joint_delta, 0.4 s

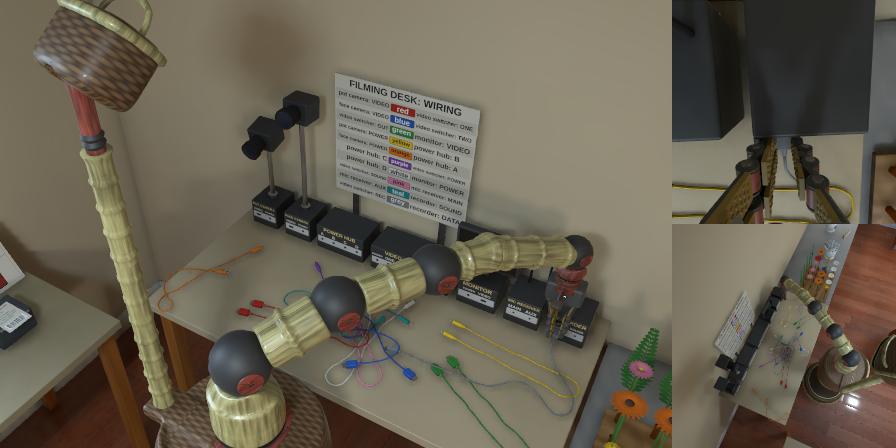R joints 34 71 7 31 -1 68 -34, 742 -478 923, 2 -3 -100, 1 -100 3, 16. Torso joints 296. Base. Camera -595 -626 2271, 66 41 -63, 52 -85 -1

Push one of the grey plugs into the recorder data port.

R500501500499502498498513 B500500500
